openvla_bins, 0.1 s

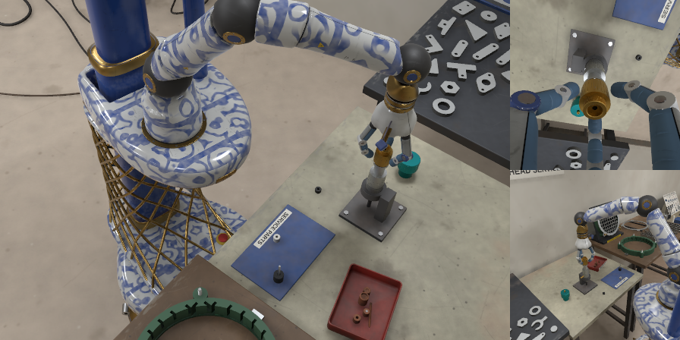R 279 -40 1314, -3 62 79, -57 -66 50, 44, tips 0 -30 146, 26 15 146, -26 15 146. Base. Camera 1213, 2 -62 -78

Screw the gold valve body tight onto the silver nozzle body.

128 128 128 128 128 128 74 128 129 128 126 126 128 129 127 128 128 128 128
